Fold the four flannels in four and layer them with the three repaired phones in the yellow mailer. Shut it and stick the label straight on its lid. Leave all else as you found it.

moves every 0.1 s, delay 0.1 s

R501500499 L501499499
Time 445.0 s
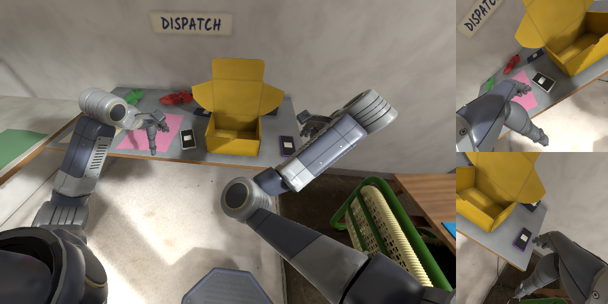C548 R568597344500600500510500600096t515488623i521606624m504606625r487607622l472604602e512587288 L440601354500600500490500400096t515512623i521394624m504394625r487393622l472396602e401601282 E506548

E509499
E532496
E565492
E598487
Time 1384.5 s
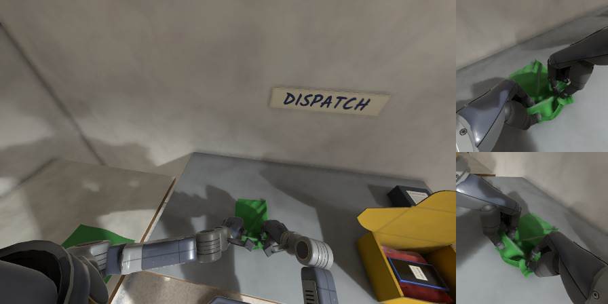C542 R535667307475597496484500599000t516541624i516556625m507545563r490543556l478542551e545633209 L516667310534594492477500403002t517470626i517449625m507457575r490460566l479461560e414619276 E510542

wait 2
Li500503499
Lt498493498i500502499m500500499l500500499
Lt499488497i501507498m500500497r500500498l500500498
Lt500483495i502511495r500500497l500500497
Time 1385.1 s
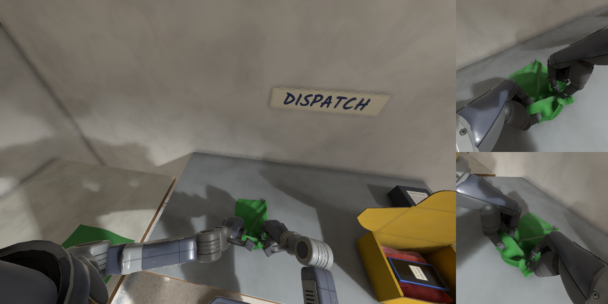C542 R535667307475597496484500599000t516541624i516556625m507545563r490543556l478542551e545633209 L516667310534594492477500403002t517470625i517450625m507457574r490460566l479461560e414619276 E510542

Lm500500497
Li502511496m500500497r500500497l501499497
Lm500500497r500500497
Lt499486496m500500497l501499498
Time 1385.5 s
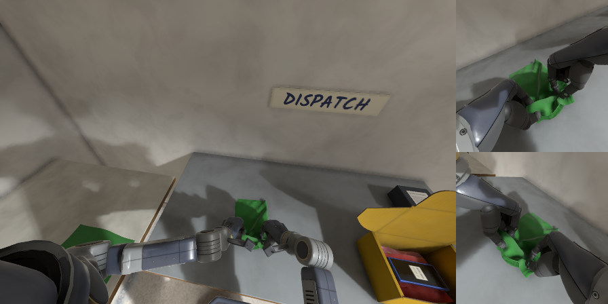C542 R535667307475597495484500599000t516541624i516556625m507545563r490543556l478542551e545633209 L516668310534594492477500403000t517467624i517451625m507456570r490460562l479460556e414619276 E510542

Lt499484496i502512495m500500497r500500497l500500498
Li502513495m500500497l500500498
Lt499483495m500500497r500499497l500500498
Lm500500497l500499498
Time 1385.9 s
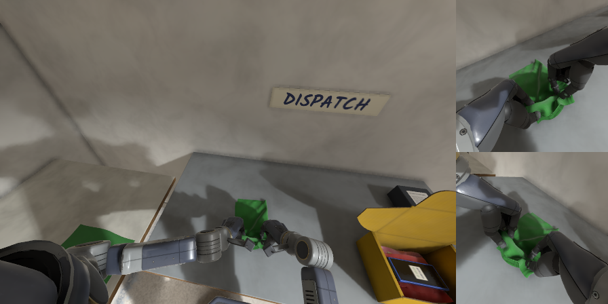C542 R535667307475597495484500599000t516541624i516556625m507545563r490543556l478542551e545633209 L516667310534594492477500403000t517466625i517450625m507456566r490460559l479460554e414619276 E510542

Lr500499498l500499498
L500502500m500499498r500499498
R501497499 L500498500501502502500l500499499
R501493499 L500493500501503502500r500499499
R501489500 L501488500501504502500t499486496i502512495m500499499r499499499
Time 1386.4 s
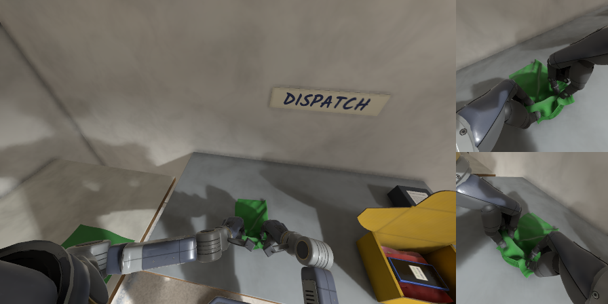C542 R535666307475597495484500599000t516541624i516556625m507545563r490543556l478542551e545633209 L516667310532594492476500403000t517466625i517451625m507456563r490458557l478459551e414619276 E510542

R500487500501500500500 L501485499502505503500t499490497i502508497
R500486501503499499500 L500483501504505503500t499491498i501507498m500500501r500499501e500492513
R500485502504498499500 L500483502505505503500m500501502r500500502l501501501
R500484503504498499500 L500484503505505503500m500501503l501501502
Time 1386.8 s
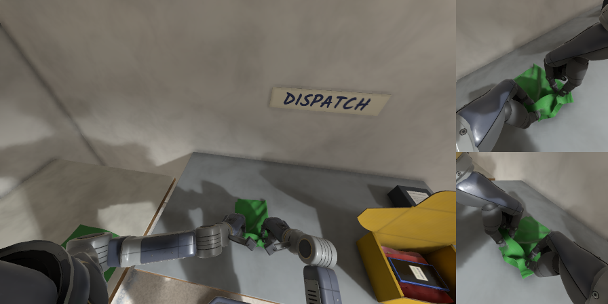C542 R535660308476597498483498598000t516541624i516556625m507545563r490543556l478542551e546633210 L516660311528596494468503405000t517466625i517450625m507455563r490457556l478458551e414616282 E510542

R500485503504499498500 L500485503505505502500t499490497
R500487504503499499500 L499487503504505502500i501508497r500500501
R499489503503499499500 L500490502503504502500
R500493502 L500494501502502501500
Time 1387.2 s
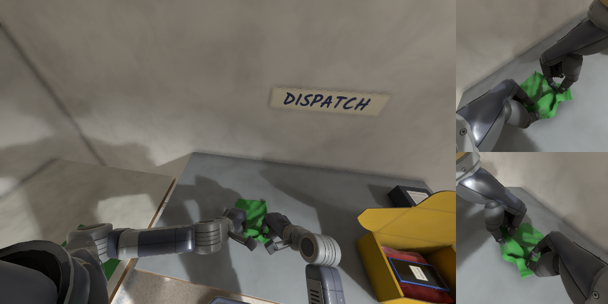C542 R535655310477597502481494598000t516541624i516556625m507545563r490543556l478542551e547634211 L515655312524597498462507408000t517467625i517450625m507456565r490458558l479459553e414613285 E510542

hold
R500500499
hold
R500499499 L500499500
R500495500501500500500 L500496501501501500500
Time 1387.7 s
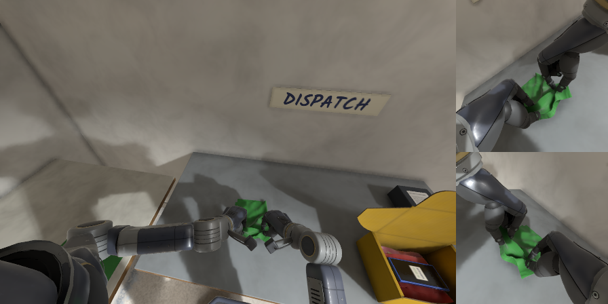C542 R535653310478598503480492598000t516541624i516556625m507545563r490543556l478542551e548634212 L515653313523597499460508409000t517467625i517451625m507456565r490458559l479459553e414613286 E510542

R499490502502499500500 L499492502502501500500
R499485504503499499500 L499487504503502501500
R498480505503500498500 L499483506504503501500
R497476506504500498500 L499479506505503501500
